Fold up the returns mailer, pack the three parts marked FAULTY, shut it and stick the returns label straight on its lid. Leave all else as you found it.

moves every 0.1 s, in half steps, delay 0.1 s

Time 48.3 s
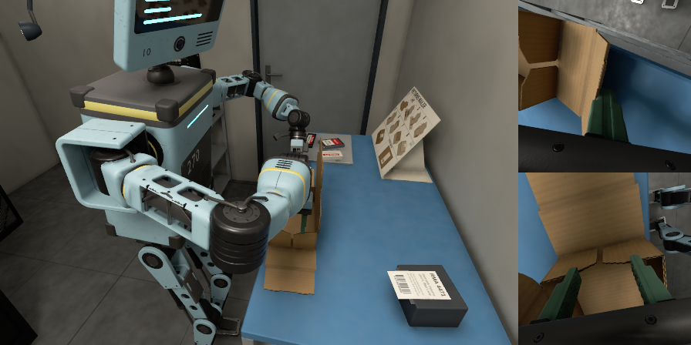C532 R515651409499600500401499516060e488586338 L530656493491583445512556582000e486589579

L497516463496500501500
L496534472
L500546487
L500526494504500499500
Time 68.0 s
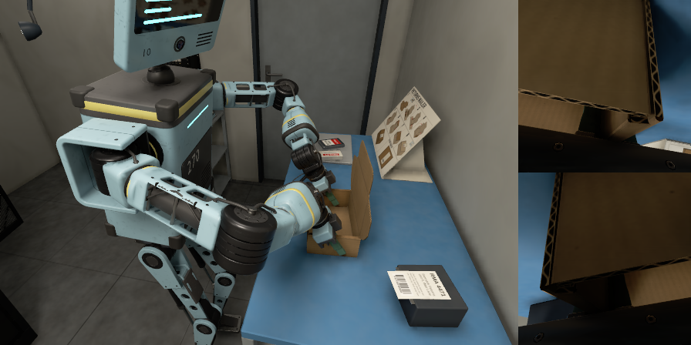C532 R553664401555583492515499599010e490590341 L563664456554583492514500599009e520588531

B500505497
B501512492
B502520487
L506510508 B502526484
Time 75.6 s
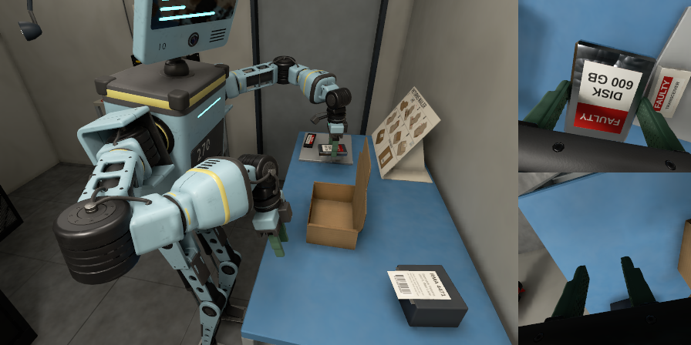C532 R508633377525596493525500597040e440573326 L567640508500600501509499600078e523573569

L476502369498512499500e538498403
L478504368498510499500e532502395
L481504366500508500500e526504389
L481506366500508500500e520508383
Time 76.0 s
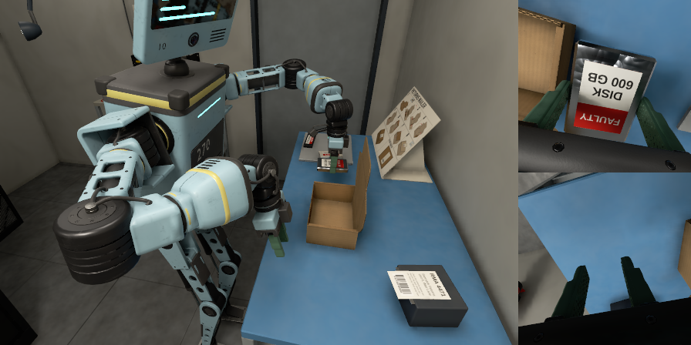C532 R508633377525597493525500597040e440573326 L562641479500600500519500598078e532573548

L482510369498506499500e509512381
L483506371498504499500e499512380
L484504382498504499500e491512388
L486508404500504500500e487514406
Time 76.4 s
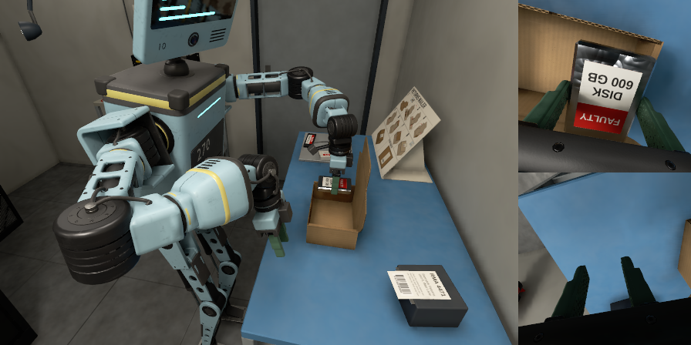C532 R508633377525596493525500597040e440573326 L557643446500600500523500597078e533576515

L494502446e489506446
L499500483
hold
hold
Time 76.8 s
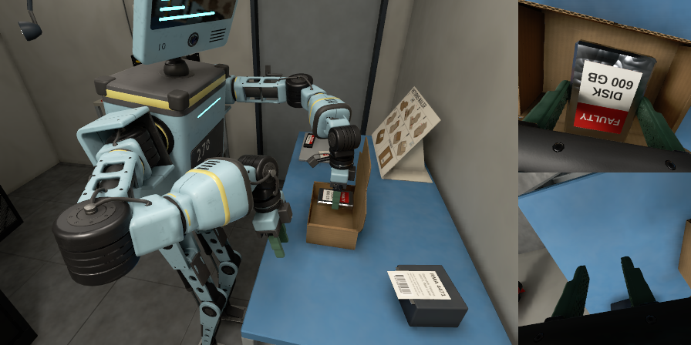C532 R508633376525596493525500597040e440573326 L555644436500600501525500597078e532577508

hold
hold
L504532501
L506566502
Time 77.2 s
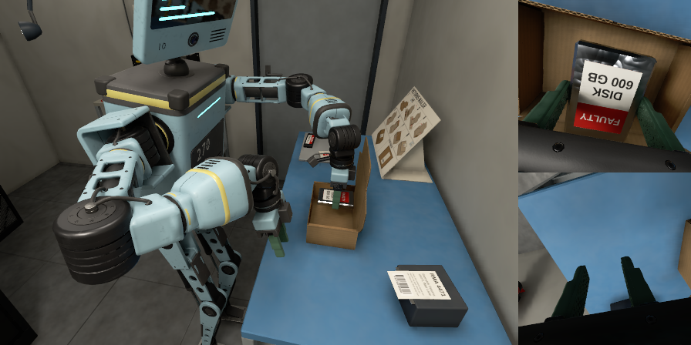C532 R508634376525597493525500597040e440573326 L555644436500600500525500597078e532577508

L504584501
L503578499
L498564499e495532490
L498542499e496518492
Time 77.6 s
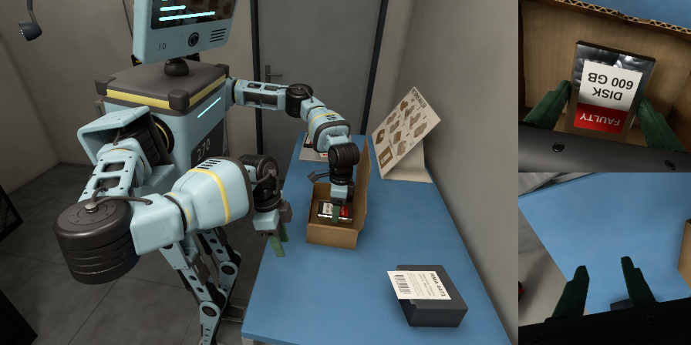C532 R508634377525597493525500597040e440573326 L556660436499600500525500597078e531587506

L500520500
hold
hold
hold
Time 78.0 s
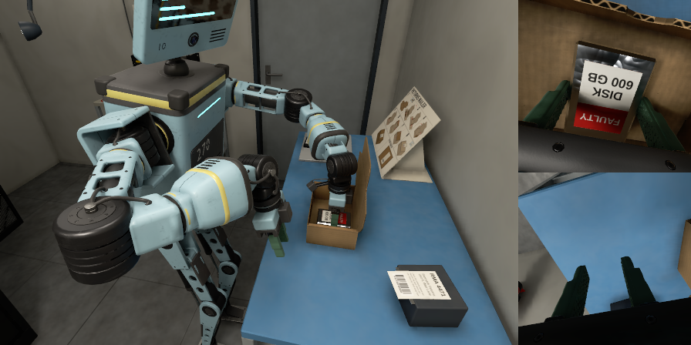C532 R508633376525597493525500597040e440573326 L556666436500600500525500597078e530590505

hold
L500498500500500500516
L500492500
L497460501
L495426503
L493398508e509438524
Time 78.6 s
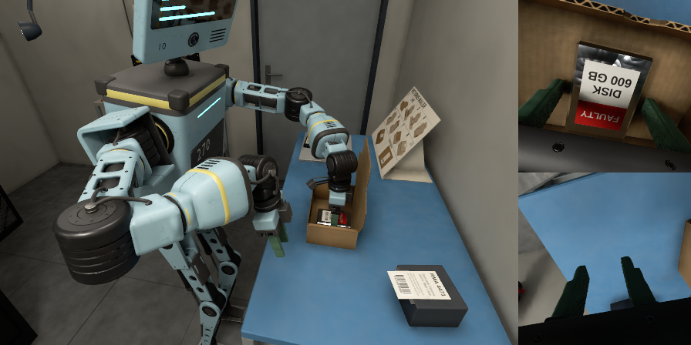C532 R508634376525597493525500597040e440573326 L556660436500600500525500597094e531585507

L494392521e510432536
L502422561500498500500e512450571
L512466604500494500500e512472604
L517488627500494500500e507484619
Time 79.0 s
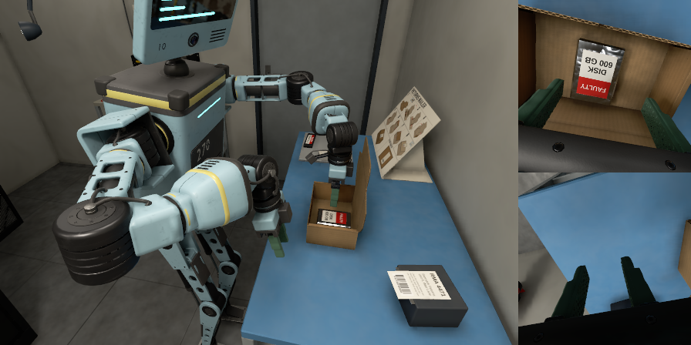C532 R508634376525596494525500597040e440573326 L555642446501600500524500597094e534574522

L517496629501496503500e499492619
L517498627501494503500e488494614
L518498625500494500500e481496609
L520498624500492500500e474498605
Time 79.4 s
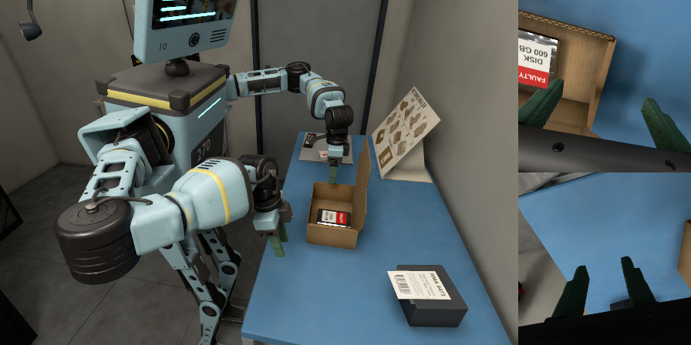C532 R508633376525596493525500597040e440573326 L560640474500600500519500598094e532572548

L522502626501492503500e468502597
L526498625502490501500e463500591
L527500623500488500500e459502584
L527504623502488501500e460506576
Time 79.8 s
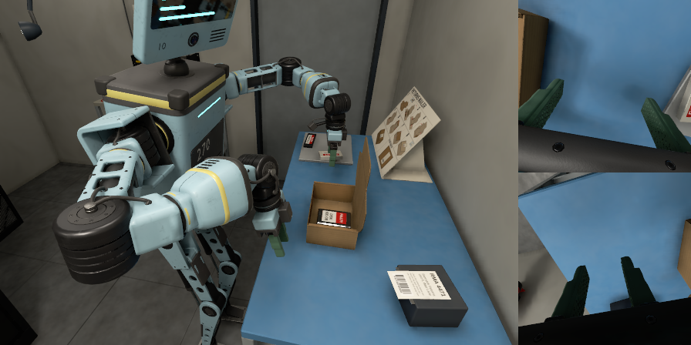C532 R508634377525597493525500597040e440573326 L565640501500600500512500599094e524573568

L531500623502488501500e458504567
L532514621502488501500e461510557
L532520614500490500500e464512548
L525538596500492500500
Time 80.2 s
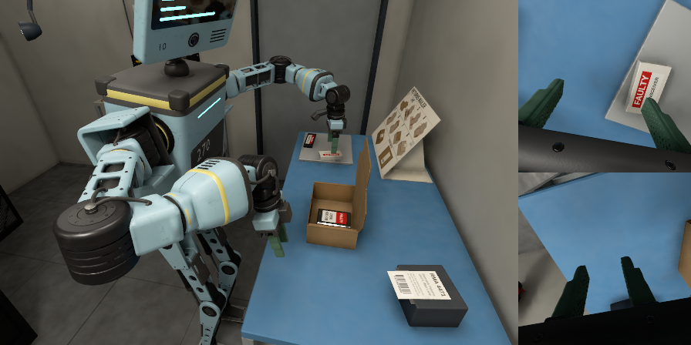C532 R508633376525597493525500597040e440573326 L572642528500600500503500600094e516575581

L516548570
L508534536
L503510511
hold
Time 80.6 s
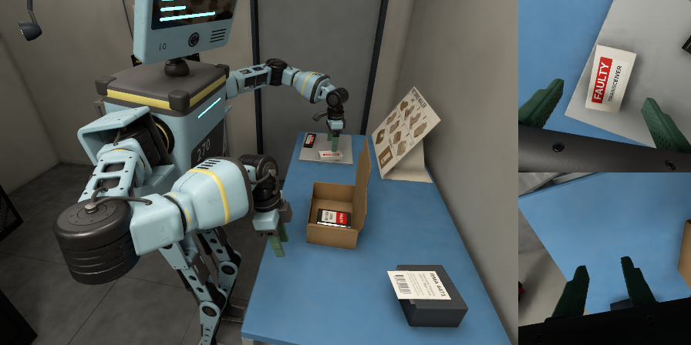C532 R508633377525597493525500597040e440573326 L575650541500600500501500600094e513578584

hold
L501532503500498500482
L503562505
L501570504
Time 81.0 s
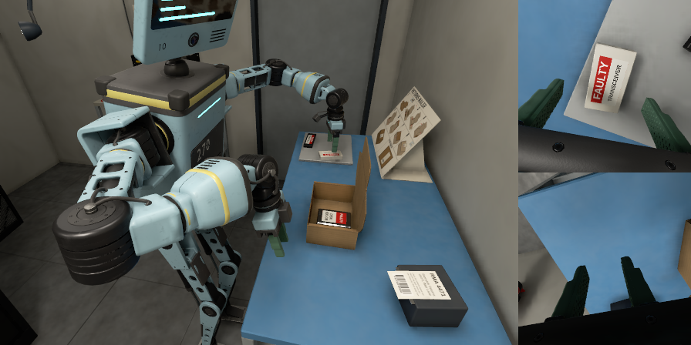C532 R508633376525596493525500597040e440573326 L575652541500600500500500600092e514579584

L499554502
L498530499
hold
L500500500
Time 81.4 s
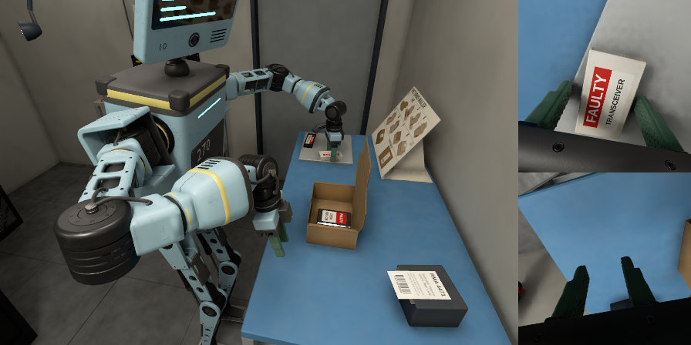C532 R508633377525597493525500597040e440573326 L575664542500600500500500600076e515584582

hold
hold
hold
L501500498500500500475
hold
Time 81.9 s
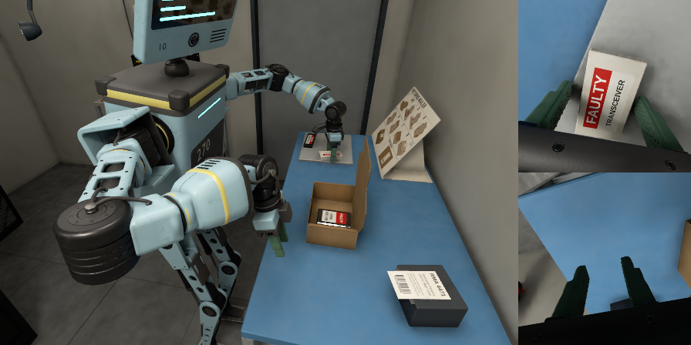C532 R508633376525597493525500597040e440573326 L575664542500600500500500600074e515584582

hold
L500500500
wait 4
L500458500e496478505
L500418494e493462508
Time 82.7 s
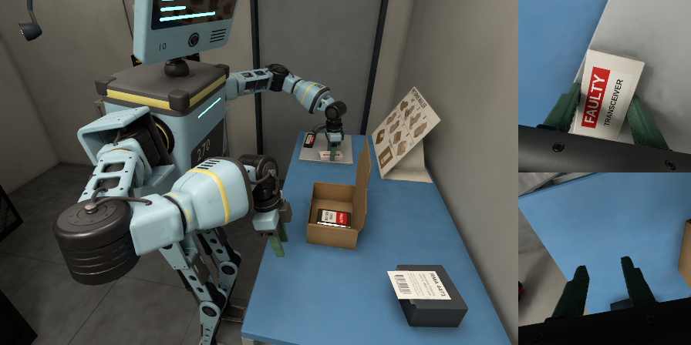C532 R508633376525597493525500597040e440573326 L575664542500600500500500600054e515584582

L493398469500504500500
L483408438502506501500
L478436403502510501500
L470472380499514502500e536484450
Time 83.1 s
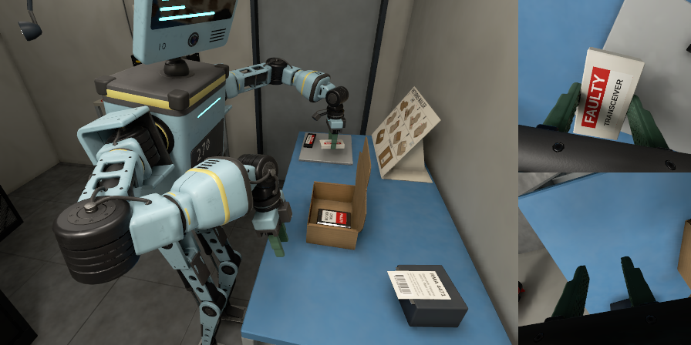C532 R508633377525596493525500597040e440573326 L573644535501600500502500600054e514576583

L469492371499516502500e542488440
L469496371500514500500e544490432
L469502371500512500500e543496421
L471500370498512499500e541496414
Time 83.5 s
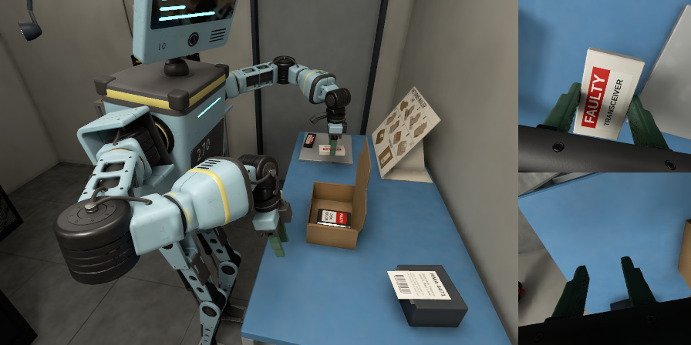C532 R508634377525597493525500597040e440573326 L565641504500600501514499599054e526573565

L476500369498510499500e538498405
L476508369500508500500e534506397
L480504368498506499500e525504391
L482506369498504499500e519506384
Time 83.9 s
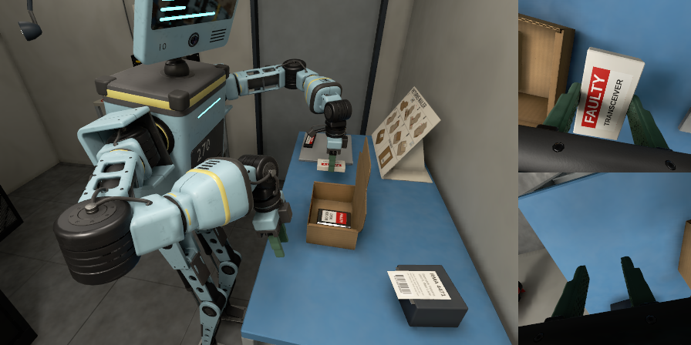C532 R508634377525597493525500597040e440573326 L560641479500600501521499598054e532573548

L482510369500504500500e510512380
L483510371e500514379
L486506383499502497500e492512391
L488506404498502499500e487512408
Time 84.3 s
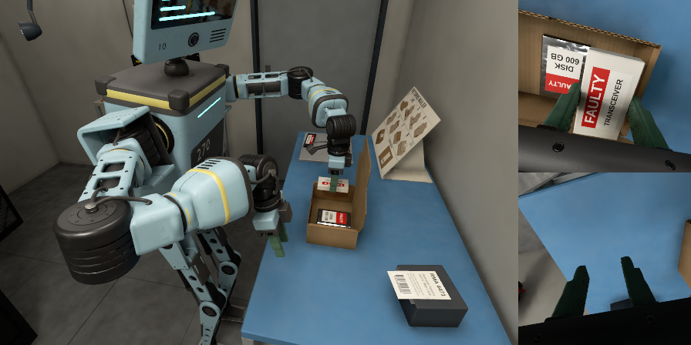C532 R508633376525597493525500597040e440573326 L556643450499600501523499597054e534575522

L494504446498502499500
L499500483
hold
hold
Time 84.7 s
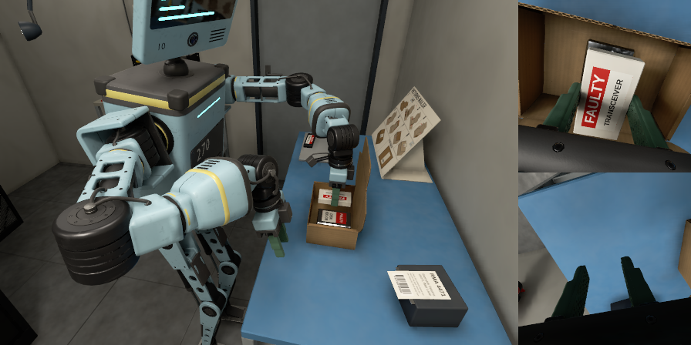C532 R508633376525596493525500597040e440573326 L554644436500600500525500597054e532577509

hold
hold
L504526499
L509554499
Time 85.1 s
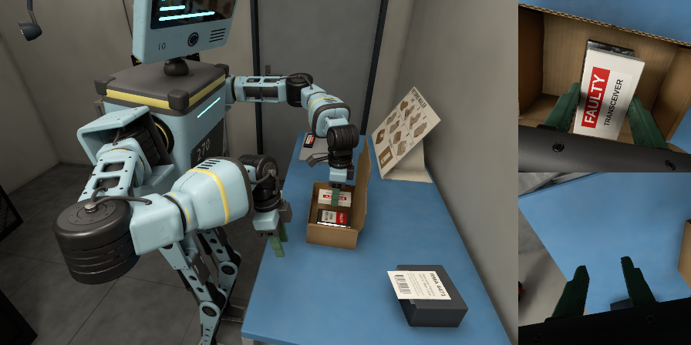C532 R508633376525597493525500597040e440573326 L555644436500600500525500597054e532577509

L506570500
L503566499
L500552500
L500534500
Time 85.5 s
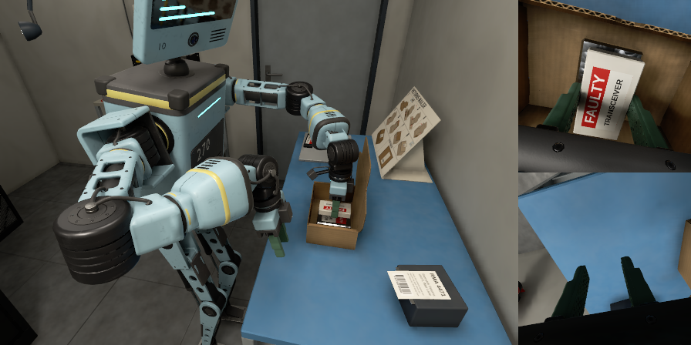C532 R508634376525597493525500597040e440573326 L556659436500600500525500597054e531587507

L500516500
hold
hold
hold
L500500500500500500516
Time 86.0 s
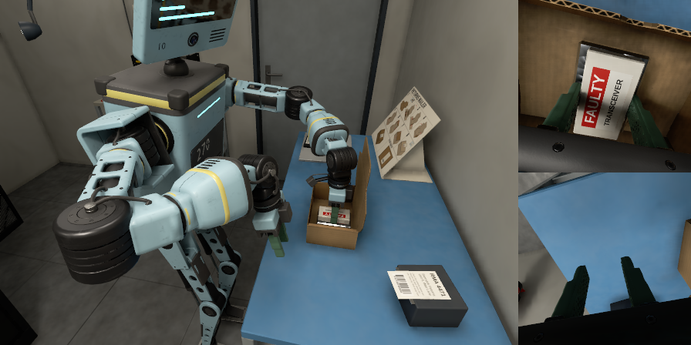C532 R508633376525596493525500597040e440573326 L556662436500600500525500597054e531588506

L500492500
L496458501e505468506
L494422506e507448517
L496406528500506500500e510442541
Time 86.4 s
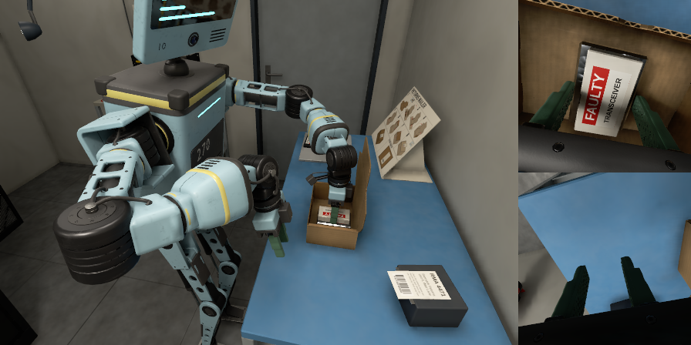C532 R508634376525597493525500597040e440573326 L555656436500600500525500597070e532582508

L499414558500516500500e513448567
L507446594500524500500e512464596
L515480622501532503500e506482615
L518498633501536503500e500494623
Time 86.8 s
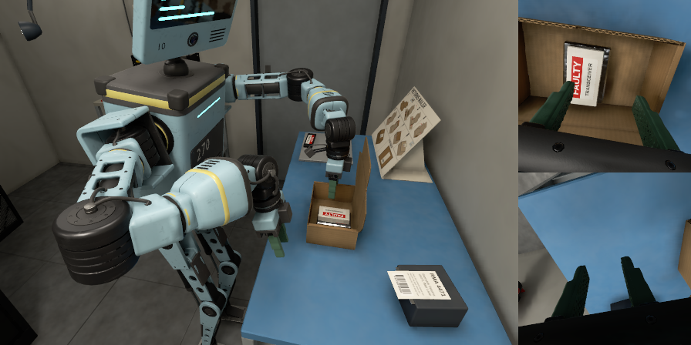C532 R508633376525596494525500597040e440573326 L556641452501600500538500593070e534573528

L516498633499536502500e489496622
L511498633500538500500e478498619
L509496633502540501500e469498614
L507500634501542503500e462502610
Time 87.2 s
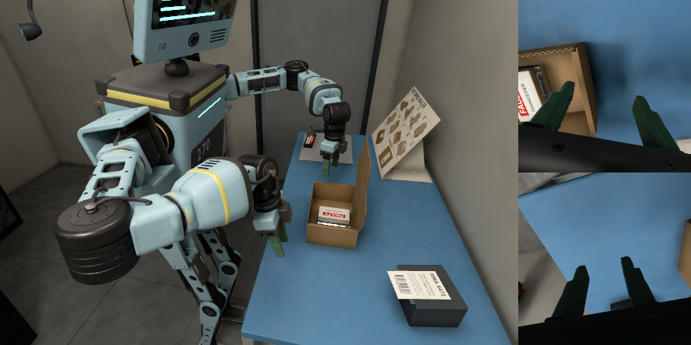C532 R508633376526596493525500597040e440573326 L559640481501600500563500578070e530573555

L503502633501544503500e454504607
L501498632500546500500e445504602
L499500634500548500500e439506596
L497502633502550501500e433508588
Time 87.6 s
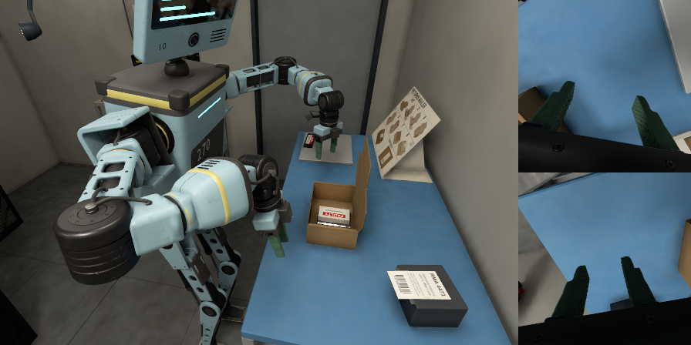C532 R508634376525597493525500597040e440573326 L560640507500600499583500556070e521574573

L495502632502550501500e430510579
L495500630500550500500e428508572
L495502632501552503500
L495502632501552503500
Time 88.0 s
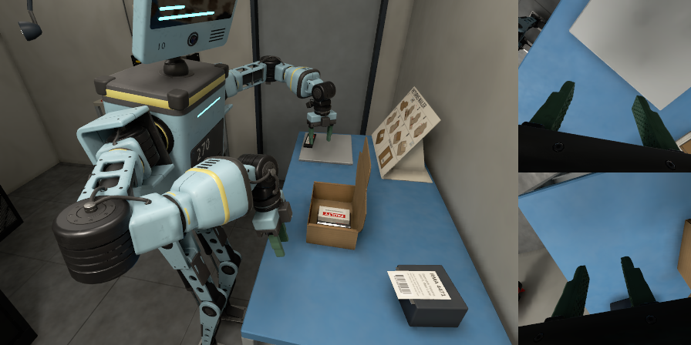C532 R508633377525596493525500597040e440573326 L559640536501600499598500522070e506575591

L495500632500550500500
L493510632500548500500
L495520626500542500500
L497536604502530501500
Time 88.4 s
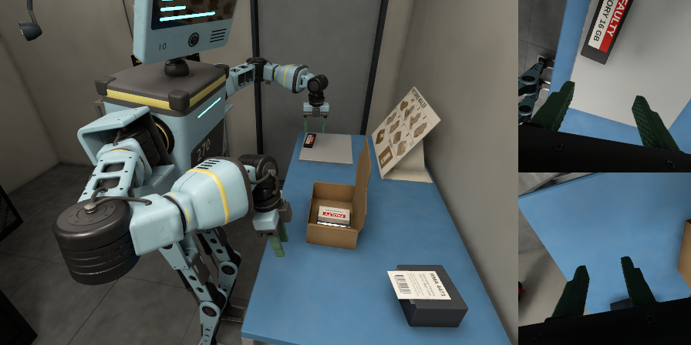C532 R508633377525596493525500597040e440573326 L558642565500600499599500484070e490579602

L497548577502516501500
L500534542
L500512513
hold
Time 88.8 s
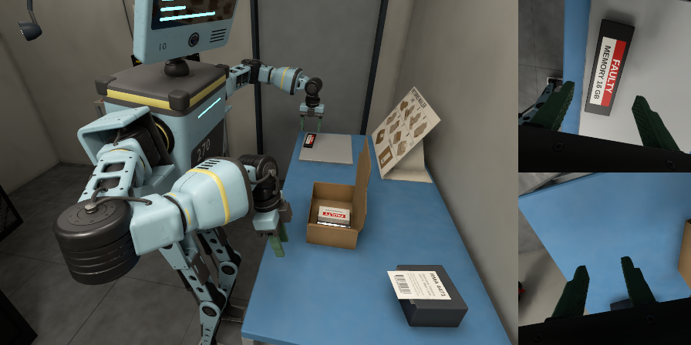C532 R508634377525597493525500597040e440573326 L557650583500600500596500470070e485581605

hold
L502532501500498500496
L503562503
L503568503
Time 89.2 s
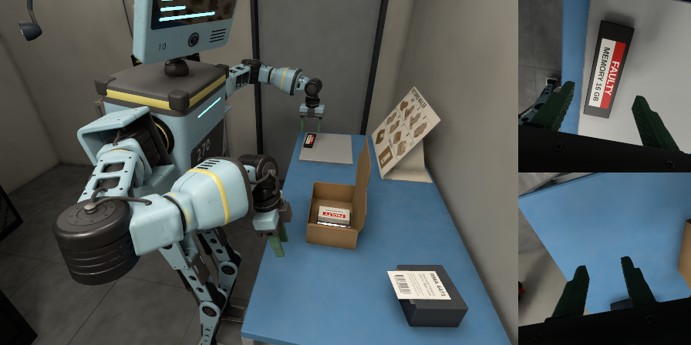C532 R508633376525596493525500597040e440573326 L557652583500600500596500471066e485581605

L502554501
L500530500
L498510499
hold
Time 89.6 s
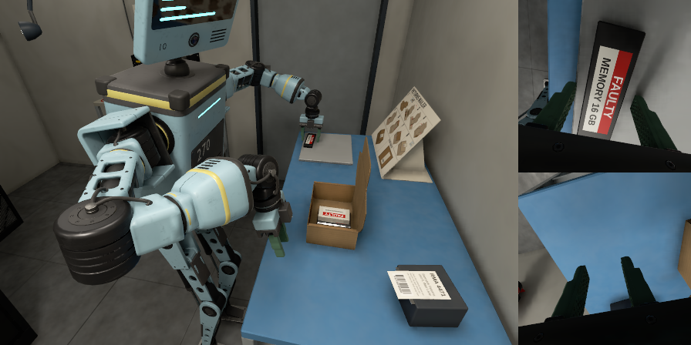C532 R508633377525597493525500597040e440573326 L558664583500600500596500471066e488583603

hold
L500500500500500500475
hold
hold
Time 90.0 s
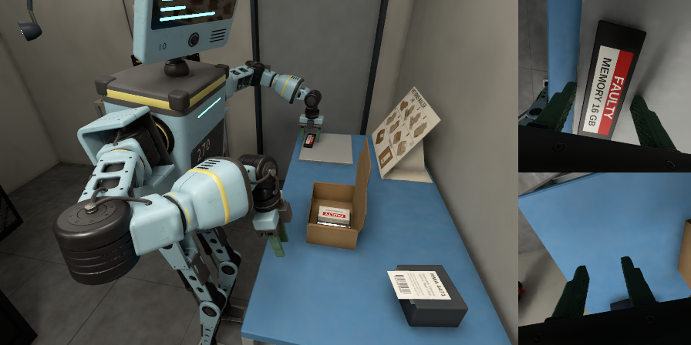C532 R508633376525597493525500597040e440573326 L558664583500600500596500471051e488583603

hold
hold
L500500500500500500497
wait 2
L502460501
L502420494
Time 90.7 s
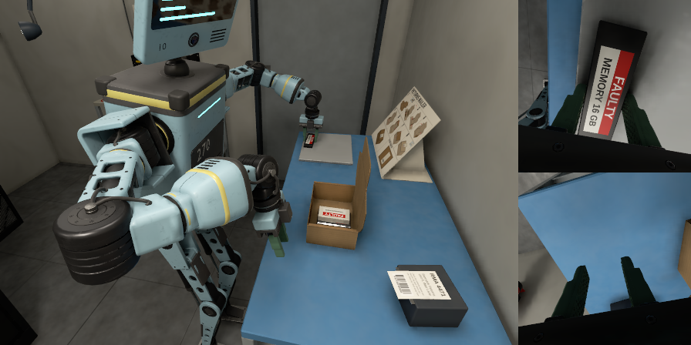C532 R508634377525597493525500597040e440573326 L558661583500600500596500471043e487582604

L503400470
L502406440500498500500e509478497
L504436405
L506470380
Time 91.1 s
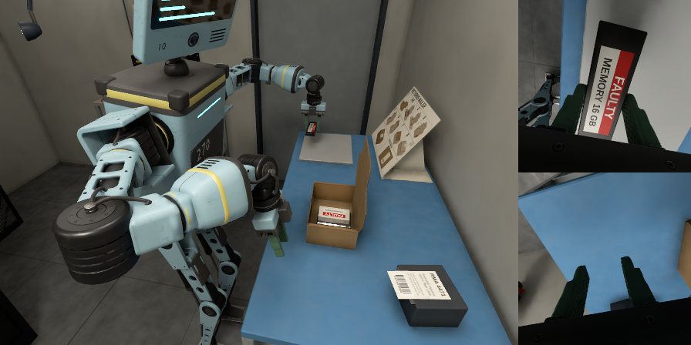C532 R508633377525596493525500597040e440573326 L558643574501600500596499472043e486580604

L504494371
L504498371500498500500
L505498370
L505498370
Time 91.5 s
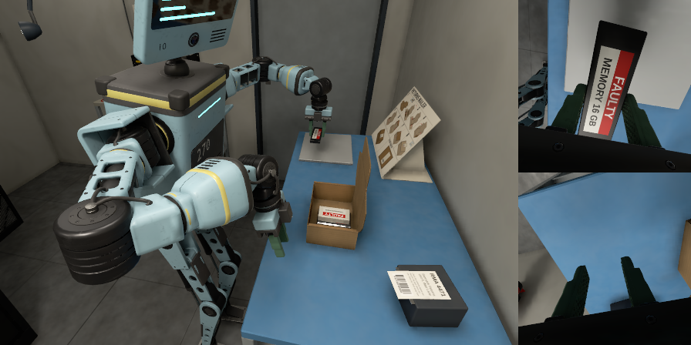C532 R508633377525597493525500597040e440573326 L559641542500600500596500473043e503576594

L505498370e574486431
L505498370498498499500e572484424
L504498371e567488418
L502500371e563494411
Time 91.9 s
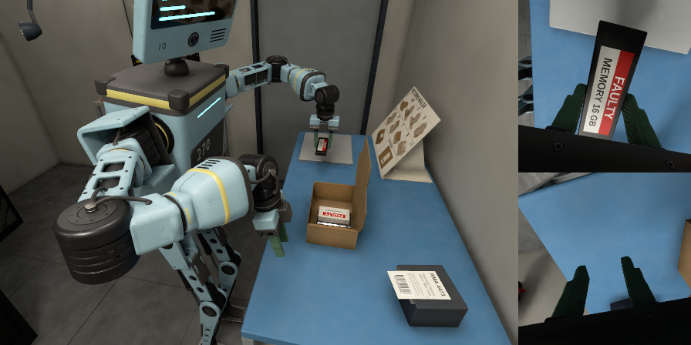C532 R508634376525597493525500597040e440573326 L560641517500600500597500474043e515574582

L500498370e557496404
L496502371500498500500e552498399
L491504372e545500395
L490506371e536504392
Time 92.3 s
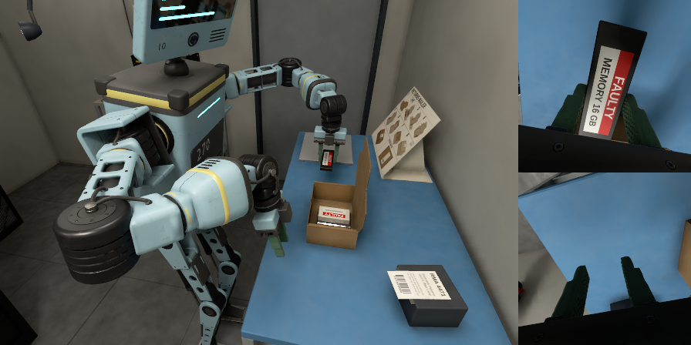C532 R508634376525597493525500597040e440573326 L559641485500600500597501475043e530573555

L487504373e528504389
L481508373e520508387
L479510372e511510384
L480506375499500497500e500510385
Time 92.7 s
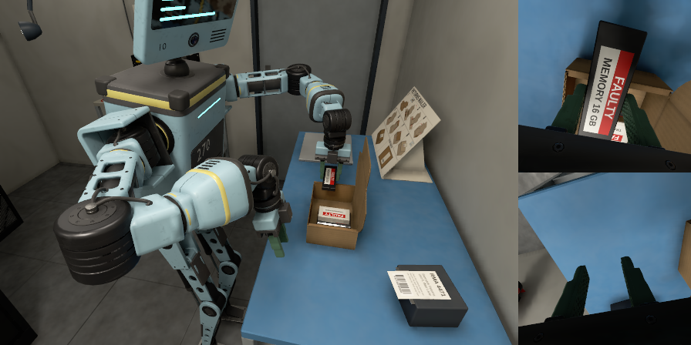C532 R508633376525597493525500597040e440573326 L555643457499600500597501475043e534575529

L482508388e493512393
L485508407e490512411
L491502447
hold
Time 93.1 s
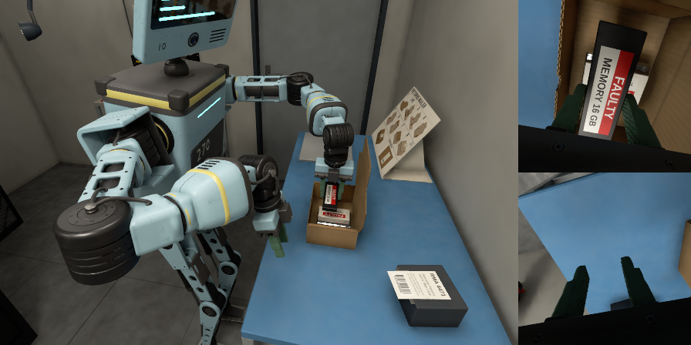C532 R508634376525597493525500597040e440573326 L551644437500600500597500475043e532577511

L501500503
hold
hold
hold
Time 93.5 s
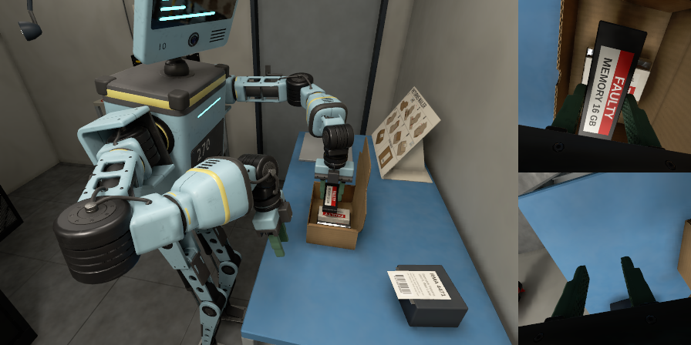C532 R508633377525596493525500597040e440573326 L552644437500600500597500475043e532577511

L503534499
L503566499
L500566500
L502542501
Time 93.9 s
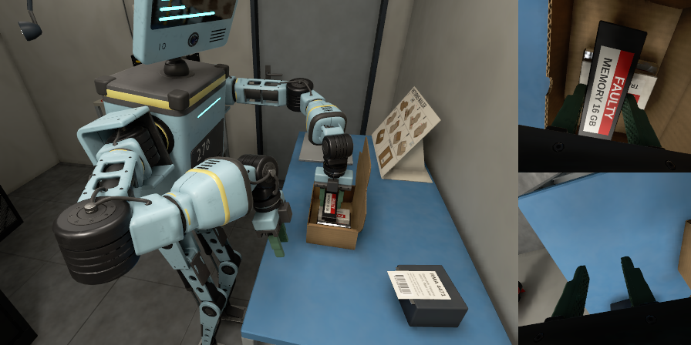C532 R508634377525597493525500597040e440573326 L552654437500600500597500475043e532583510

L502522501
hold
hold
hold
R502500501 L498500499500500500516
